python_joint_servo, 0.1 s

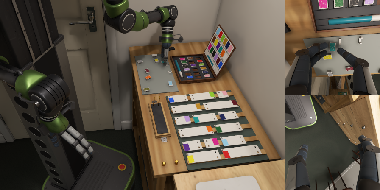R joints 7 -49 141 -1 -111 -2, 179 -232 1024, 36 -4 -93, 93 -9 36, 126, tips 0 -75 146, 12 74 147, -12 74 147. L joints 70 5 74 27 -109 44, 245 531 866, 0 0 -100, 36 -93 0, 25, tips 0 21 145, 12 -20 146, -12 -21 147. Torso joints 818. Base. Camera 536 -556 1708, -25 65 -71, 93 38 2
right.servo_j([0.127, -0.851, 2.454, -0.010, -1.935, -0.029])
right.gripper.move(0.126)
right.move_thumb(0.000, -0.075, 0.146)
right.move_index(0.012, 0.074, 0.147)
right.move_middle(-0.012, 0.074, 0.147)
left.servo_j([1.215, 0.090, 1.295, 0.471, -1.910, 0.763])
left.gripper.move(0.025)
left.move_thumb(0.000, 0.021, 0.145)
left.move_index(0.012, -0.020, 0.146)
left.move_middle(-0.012, -0.021, 0.147)
torso.move(0.818)
base.move(0.000, 0.000, 0.000)

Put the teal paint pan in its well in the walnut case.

right.servo_j([0.125, -0.850, 2.453, -0.009, -1.935, -0.027])
left.servo_j([1.233, 0.077, 1.299, 0.489, -1.880, 0.795])
left.move_middle(-0.012, -0.020, 0.147)
